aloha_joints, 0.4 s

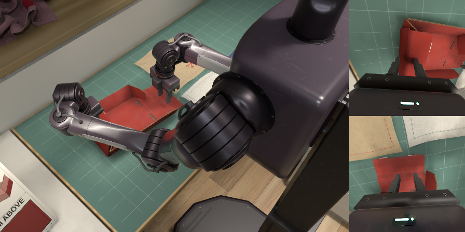R joints 16 -5 -4 76 -69 -94 -8, 478 -98 42, 0 0 -100, -99 13 0, 36. L joints 26 -10 27 68 -69 -98 -138, 536 181 71, 0 -22 -97, -11 -97 22, 37. Torso joints 821. Base. Camera -75 503 979, 39 -47 -79, -74 -67 3
[0.452, -0.166, 0.475, 1.192, -1.205, -1.707, -2.403, 0.34, 0.274, -0.085, -0.074, 1.321, -1.207, -1.635, -0.143, 0.32, 0.821, 0.000, 0.000, 0.000]

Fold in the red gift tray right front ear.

[0.436, -0.143, 0.438, 1.180, -1.199, -1.688, -2.393, 0.33, 0.112, -0.118, 0.002, 1.512, -1.184, -1.698, -0.250, 0.32, 0.821, 0.000, 0.000, 0.000]
